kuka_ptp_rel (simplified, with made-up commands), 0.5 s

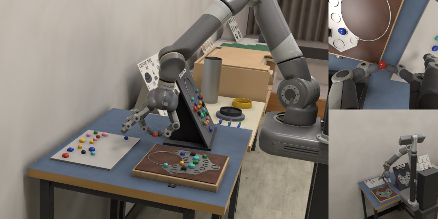R joints 25 28 48 119 -46 44 16, 537 136 913, 14 4 -99, 94 30 15, 15, tips 0 -22 158, 30 111 167, 0 16 160, -30 110 168. Torso joints 722. Camera 74 1777 1525, 24 -93 -29, -96 -28 8

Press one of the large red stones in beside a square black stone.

PTP_REL {A1 8.50, A2 -8.59, A3 10.33, A4 15.98, A5 5.74, A6 -9.76, A7 -6.96}
GRIP(0.3)
